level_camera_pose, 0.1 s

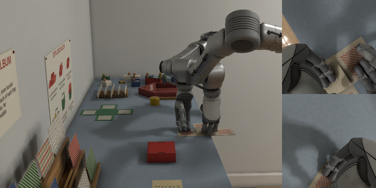R 148 564 1573, 2 77 -64, -2 64 77, 21, tips 15 32 134, 25 69 135, 6 68 136, -11 70 131. L 237 558 1584, -2 71 71, -3 -71 71, 20, tips 16 -32 134, 25 -69 135, 6 -67 135, -11 -70 131. Base. Camera 591, -1 26 97, 100 3 0
R537641643502577436498564577021t500500500i500500500m500500500r500500500 L559640646498571571497429571020t500500500i500500500m500500500r500500500 B500500500

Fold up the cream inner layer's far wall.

R537643644502576435498565576030m501519504 L559638646498571571498429571022t500501500m500496501
